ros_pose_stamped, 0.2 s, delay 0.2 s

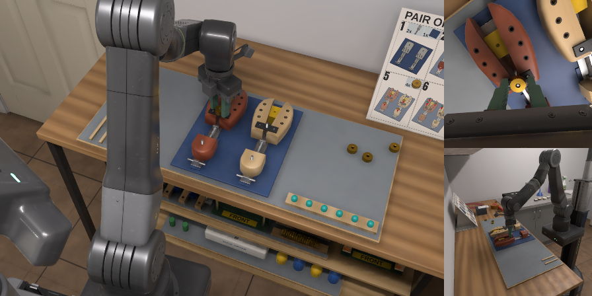R 547 -33 81, 0 0 -100, -50 -86 0, 31. Base. Camera -282 -285 993, 60 18 -78, 28 -96 0
pose: {position: {x: 0.5473, y: -0.0333, z: 0.0806}, orientation: {x: 0.966, y: -0.260, z: -0.001, w: 0.001}}
gripper: {position: 0.0307}
base: {forward: 0.0000, left: 0.0000, turn_left: 0.000}

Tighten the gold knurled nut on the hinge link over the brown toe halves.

pose: {position: {x: 0.5470, y: -0.0326, z: 0.0803}, orientation: {x: 0.983, y: 0.184, z: -0.002, w: 0.001}}
